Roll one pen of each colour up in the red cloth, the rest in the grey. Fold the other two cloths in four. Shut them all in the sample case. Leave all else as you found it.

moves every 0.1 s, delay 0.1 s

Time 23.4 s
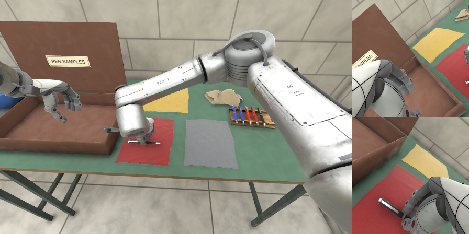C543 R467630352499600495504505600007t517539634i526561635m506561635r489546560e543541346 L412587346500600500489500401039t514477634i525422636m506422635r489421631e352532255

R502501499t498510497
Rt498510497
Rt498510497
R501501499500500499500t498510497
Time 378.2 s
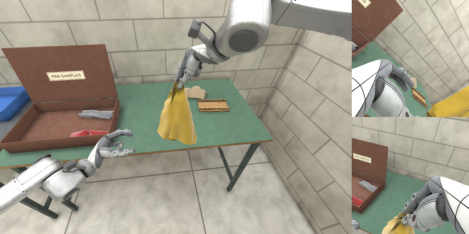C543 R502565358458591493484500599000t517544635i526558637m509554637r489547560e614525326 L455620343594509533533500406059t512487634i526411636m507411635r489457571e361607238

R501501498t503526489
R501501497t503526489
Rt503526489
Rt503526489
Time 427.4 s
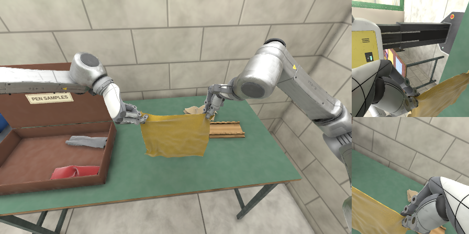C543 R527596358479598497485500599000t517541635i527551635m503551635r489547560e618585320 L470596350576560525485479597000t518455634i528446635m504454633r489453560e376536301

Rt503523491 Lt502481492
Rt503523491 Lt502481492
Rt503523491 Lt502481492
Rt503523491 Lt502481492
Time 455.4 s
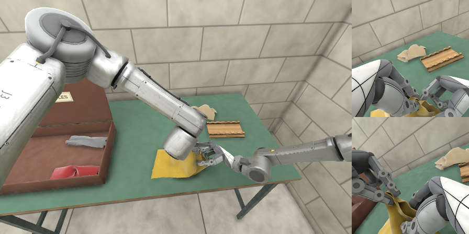C543 R523652345409539485484501599010t516534635i526559636m506562636r489543571e631575311 L520637348531595502507500400000t517461635i527446636m507446635r489455563e445530328

Rt501506500i500493499m500495500
Rt501505500m500494500
Rt501506500m500494500
Rt501507499m500494499
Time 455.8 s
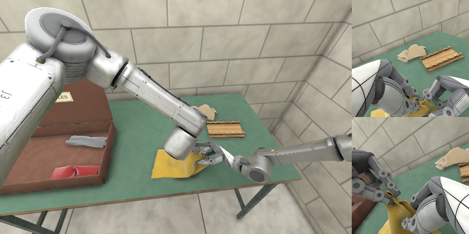C543 R523652345409539485484501599000t517539635i526553635m506556636r489543571e631575311 L520637348531595502507500400000t517461635i527446636m507446635r489455563e445530328

Rt501508499
Rt501508498i498497499
Rt502515495i497493498m499493496r500501498
Rt503523492i496489496m499489494r500500497
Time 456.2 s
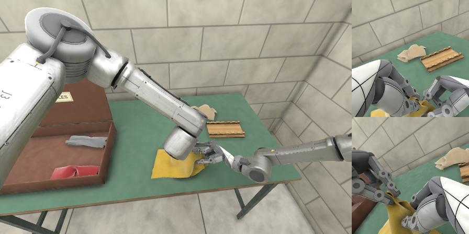C543 R523652345409539485484501599000t517540636i526555636m507554637r489543571e631575311 L520637348531595502507500400000t517461635i527446636m507446635r489455563e445530328

Rt503524490i496488495m499488493r500500497 Lt501490497
Rt503524491r500500497
Rt503524491r500500497
Rt503523491m497489494r500500497
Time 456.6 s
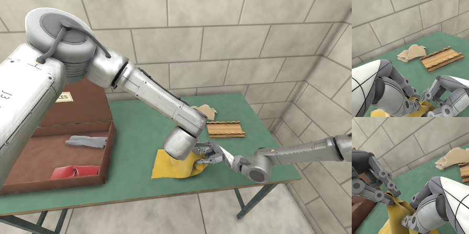C543 R523652345409539485484501599000t517542635i525554636m509554636r489544567e631575311 L520637347531595502507500400000t517461635i527446636m507446635r489455563e445530328

Rt503523491r500500497
Rt503523491r500501497
Rt503523491r500501497 Lt501491498i498504499m500500499
Rt503523491 Lt500499499i500496501m500493501r500501503
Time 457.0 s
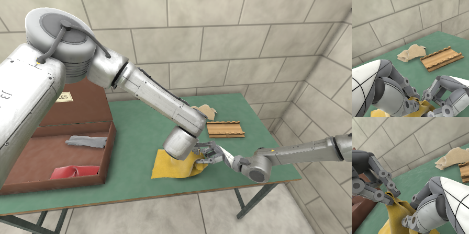C543 R523652345409539485484501599000t517542635i525554636m509554636r489544563e631575311 L520637348531595502507500400000t517461635i527446636m507446635r489455563e445530328

Rt503523491r500501498 Lt498509499i501484501m500484501r500501506
Rt503523491 Lt498513499i500478500m500485500r500501506
Rt503523491r500501499 Lt498513500i500483500m500485500r500501505
Rt503523491r500501499 Lt499507500i499490499
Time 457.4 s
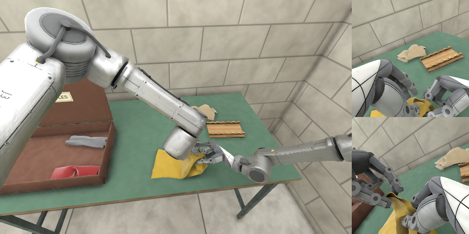C543 R523652345409539485484501599000t517542635i525554636m509554636r489545561e631575311 L520637348531595502507500400024t515470634i527430636m507431635r489456569e445530328

Rt503523491 Li499497499
Rt503523491
Rt503523491
Rt503523491
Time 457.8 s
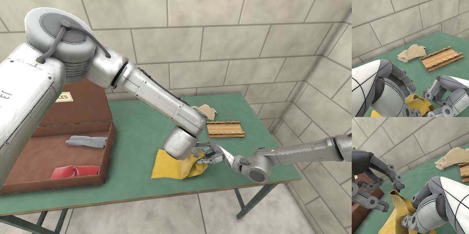C543 R523652345409539485484501599000t517542635i525554636m509554636r489546560e631575311 L520637348531595502507500400034t514475634i526424635m507424635r489457571e445530328

Rt503523491
Rt503523491
Rt503523491
Rt503523491
Rt503523491 L498496499
Rt503523491 L493486498
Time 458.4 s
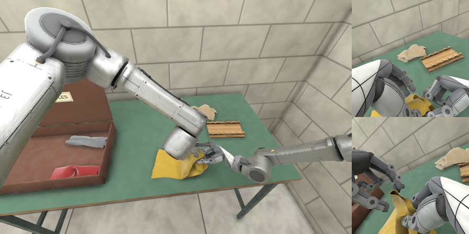C543 R523652345409539485484501599000t517542635i525554636m509554636r489546560e631575311 L520637348531595502507500400034t514475634i526424635m507424635r489457571e445530328

Rt503523491 L487475497
R499500499t503523491 L479467496
Rt503523491 L471466495500499499500
Rt503523491 L463471493500498500500
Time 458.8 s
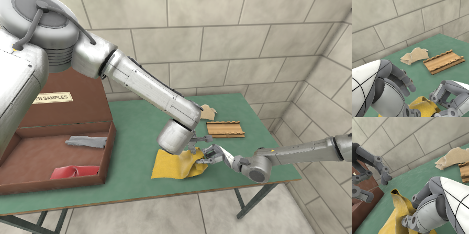C543 R523652345409539485484501599000t517542635i525554636m509554636r489546560e630575311 L515628347531595502507500400034t514475634i526424635m507424635r489457571e439521325

Rt503523491 L458477492500497500500
Rt503523491 L456479492500497500500e461476484
Rt503523491 L455480492499497500500e461476480
Rt503523491 L455480492499497501500e460478478
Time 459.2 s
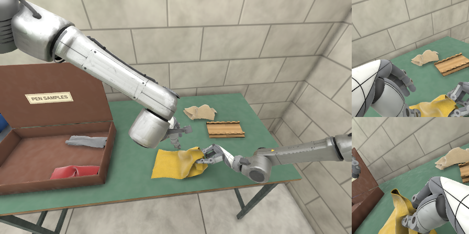C543 R523652346409539485484501599000t517542635i525554636m509554636r489546560e631575311 L499616344531595504510501401034t514475634i526424635m507424635r489457571e423510319

Rt503523491e502503497 L462483493e466482479
R499500499t503523491e506509489 L479490496500499500500e482489487
Rt503523491e509515482
Rt503523491e509517480
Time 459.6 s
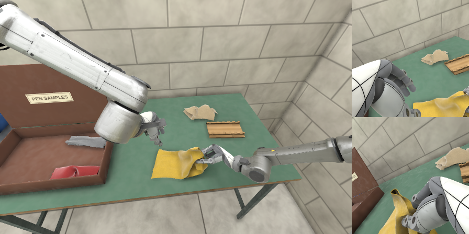C543 R523652346409539485484501599000t517542635i525554636m509554636r489546560e632577309 L484609341531595504513500401034t514475634i526424635m507424635r489457571e410503311

Rt503523491e508515481
Rt503523491e506515482
Rt503523491e505515483
Rt503523491e504513485
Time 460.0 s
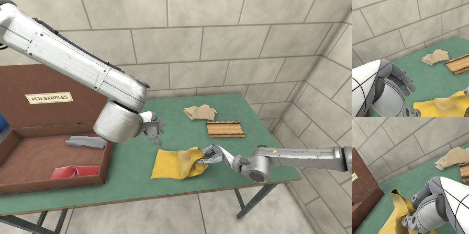C543 R523652346409539485484501599000t517542635i525554636m509554636r489546560e635584301 L484610341531595504513500401034t514475634i526424635m507424635r489457571e410503311

Rt503523491e503511488
R499497499501500498500t503523491 L492498498
R497491499501500494500t503523491 L475492495500499500500
R495483501501500490500t503523491 L459489493
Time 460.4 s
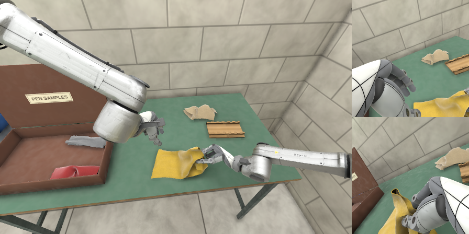C543 R523651345409540485484500599000t517542635i525554636m509554636r489546560e637588296 L483609341531595504513500401034t514475634i526424635m507424635r489457571e408502310

R493476501502500487500t503523491 L451493492500502501500e457490469
R492472501502500485500t503523491e504490500 L450498492500504502500e458492466
R492471501502500484500t503523491e501489505 L452500493500505502500e460495464
R492471502502500484500t503523491 L452500494500504501500e458500461
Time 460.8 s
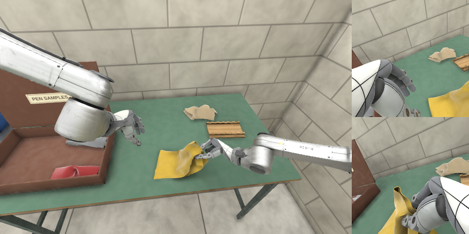C543 R522643347418555487485501599000t517542635i525554636m509554636r489546560e639584295 L465606338530595504511500401034t514475634i526424635m507424635r489457571e392499297

R491470502503500484500t503523491 L451500493500504501500e453509457
R489471501502500484500t503523491 L451501493500504502500e451517453
R486471500502500484500t503523491 L451501493500505502500e454521449
R485472501502500484500t503523491 L454501494499504501500e461521450
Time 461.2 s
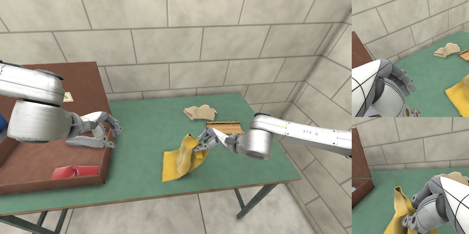C543 R518631348433573490485500599000t517541635i525554636m509553636r489546560e637578301 L444606335528596502505501400034t514475634i526424635m507424635r489457571e372502278

R485472501502500485500t503523491 L459500495500504501500e470519455
R485472501502499485500t503523491 L467501495500503501500e477518463
R485472501501499485500t503523491 L475501496500503501500e484516472
R485472501501500485500t503523491 L484501497e490512482
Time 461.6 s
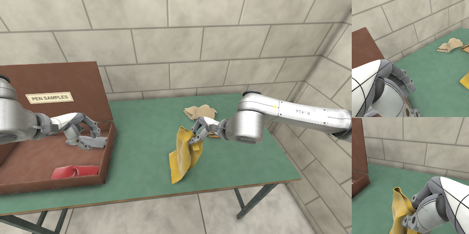C543 R513619348450586493485500599000t517541635i525554636m509553636r489546560e629573315 L427606332527596500500500400034t514475634i526424635m507424635r489457571e359510258

R485472501502500485500t503524491 L492501498
R486472501502500485500t503524491
R488472501501502487500t503524491
R490471501501503490500t503524491
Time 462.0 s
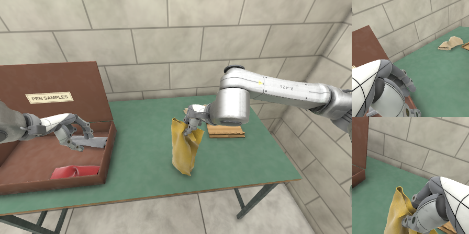C543 R508608349470595495485500599000t517541635i525554636m509553636r489546560e614564329 L422606331526596499498500400034t514475634i526424635m507424635r489457571e357513253

R492471501501504491500t503524491 L501500499
R494471500500505492500t503524491
R494471500500505492500t503524491
R493470501500505492500t503524491
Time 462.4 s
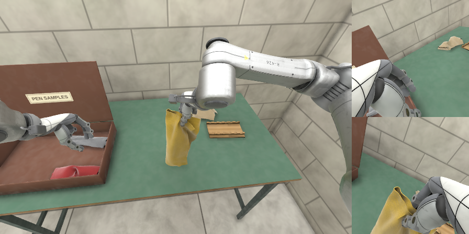C543 R504595350483599498491501600000t517541635i525554636m509553636r489546560e601554337 L423606331526596499498500400034t514475634i526424635m507424635r489457571e357513253

R493470501500505492500t503524491e476466510
R494472501500505493500t503524491e478459506
R495476500501504494500t503524491e482458502
R496480500501503495500t503524491e485462499
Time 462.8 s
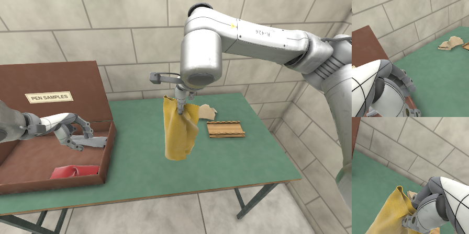C543 R502583350494600499498501600000t517541635i525554636m509553636r489546560e591540341 L423606331526596499498500400034t514475634i526424635m507424635r489457571e357513253

R498486500500502496500t503524491e489474498
R499490500500502497500t503524491e493483499
Rt503524491
R500499499t503524491
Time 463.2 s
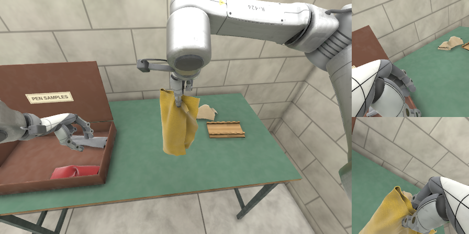C543 R501576351500600500502500600000t517541635i525554636m509553636r489546560e586528341 L423606331526596499498500400034t514475634i526424635m507424635r489457571e357513253

Rt503524491
Rt503524491
Rt503524491
Rt503524491
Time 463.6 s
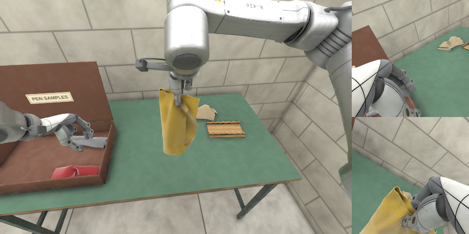C543 R501576351500600500502500600000t517541635i525554636m509553636r489546560e585527341 L423606331526596499498500400034t514475634i526424635m507424635r489457571e357513253

R502501499t503524491
Rt503524491
R502501499t503524491 L502500499
Rt503524491
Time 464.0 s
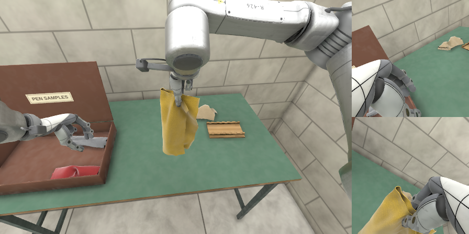C543 R501576351500600500502500600000t517541635i525554636m509553636r489546560e586528341 L423606331526596499498500400034t514475634i526424635m507424635r489457571e357513253

Rt503524491 L501501499
Rt503524491
Rt503524491
Rt503524491
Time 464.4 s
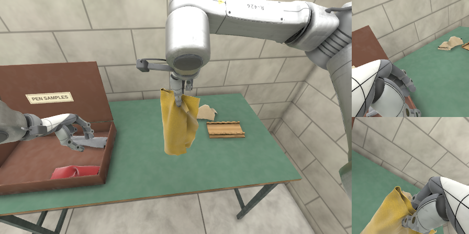C543 R501576351500600500502500600000t517541635i525554636m509553636r489546560e586528341 L423606331526596499498500400034t514475634i526424635m507424635r489457571e357513253

Rt503524491
Rt503524491
Rt503524491
Rt503524491
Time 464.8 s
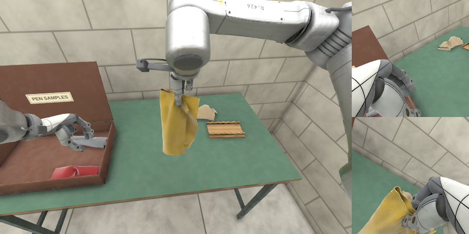C543 R501576351500600500502500600000t517541635i525554636m509553636r489546560e586528341 L423606331526596499498500400034t514475634i526424635m507424635r489457571e357513253

Rt503524491
Rt503524491
Rt503524491
Rt503524491
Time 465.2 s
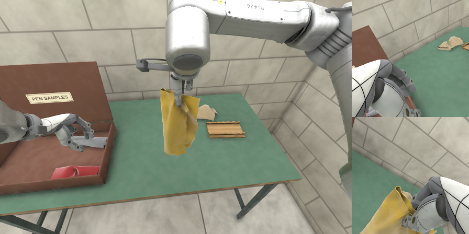C543 R501576351500600500502500600000t517541635i525554636m509553636r489546560e586528341 L423606331526596499498500400034t514475634i526424635m507424635r489457571e357513253

Rt503524491 B501502502
Rt503524491 B502509507
Rt503524491 B504519514
Rt503524491 L497501499500500500500 B506530521
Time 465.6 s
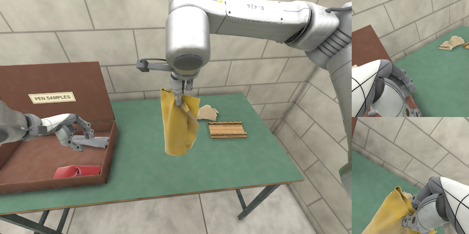C543 R501576351500600500502500600000t517541635i525554636m509553636r489546560e586528340 L422606331526597499498500400034t514475634i526424635m507424635r489457571e357513254

Rt503524491 B509539528
Rt503524491 B510548534
Rt503524491 B511554539
Rt503524490 B512559542
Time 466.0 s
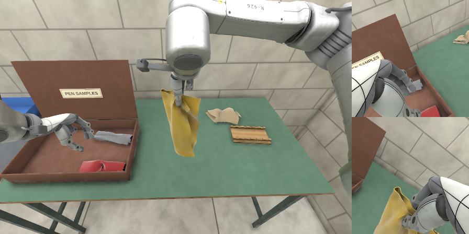C543 R501576351500600500502500600000t517541635i525554636m509553636r489546560e590528339 L423606331526597499498500400034t514475634i526424635m507424635r489457571e360513255

Rt503524490 B513562545
Rt503524491 B513564546
Rt503524491 B512564546
Rt503524491 L501500498 B512562545
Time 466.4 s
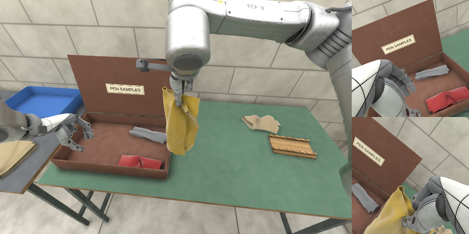C543 R501576351500600500502500600000t517541635i525554636m509553636r489546560e591528339 L423606331526597499498500400034t514475634i526424635m507424635r489457571e361513255

Rt503524491 B512559543
Rt503524491 B511554539
Rt503524491 B510547534
Rt503524491 B508538528
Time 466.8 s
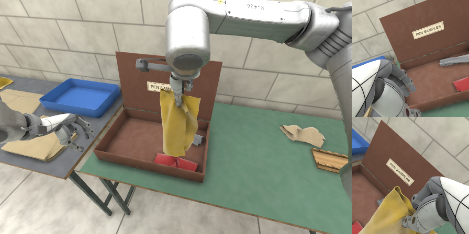C543 R501576351501600500502500600000t517541635i525554636m509553636r489546560e591527339 L423606331526596499498500400034t514475634i526424635m507424635r489457571e361513255

Rt503524491 B506529522
Rt503524491 B504520514
Rt503524491 B502509507
Rt503524491
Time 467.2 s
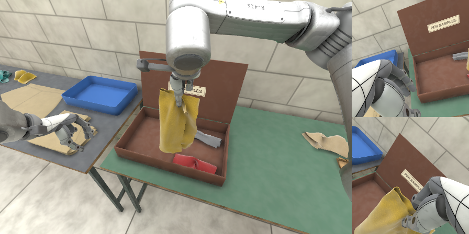C543 R502576351501600500503500600000t517541635i525554636m509553636r489546560e588528340 L423606331527596499498500400034t514475634i526424635m507424635r489457571e359513254

Rt503524491
Rt503524491
Rt503524491
Rt503524491
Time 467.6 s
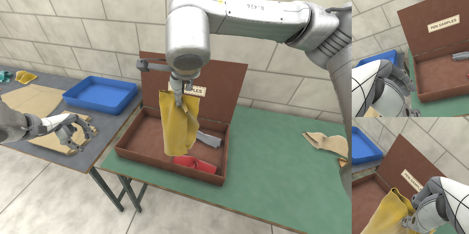C543 R501576351500600500502500600000t517541635i525554636m509553636r489546560e585528341 L423606331526597499498500400034t514475634i526424635m507424635r489457571e357513253

Rt503524491
Rt503524491
Rt503524491
Rt503524491
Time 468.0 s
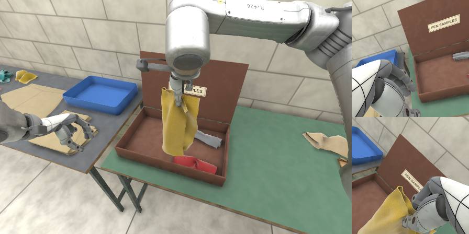C543 R501576351500600500502500600000t517541635i525554636m509553636r489546560e586528341 L423606331526597499498500400034t514475634i526424635m507424635r489457571e357513253

Rt503524491
Rt503524491
Rt503524491
Rt503524491
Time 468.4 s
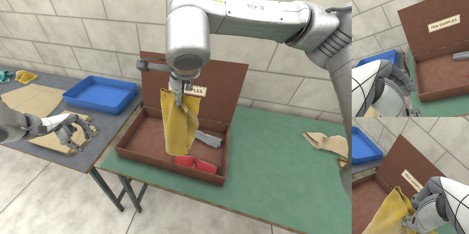C543 R501576351500600500502500600000t517541635i525554636m509553636r489546560e586528341 L423606331526597499498500400034t514475634i526424635m507424635r489457571e357513253

Rt503524491
Rt503524491
Rt503524491
Rt503524491
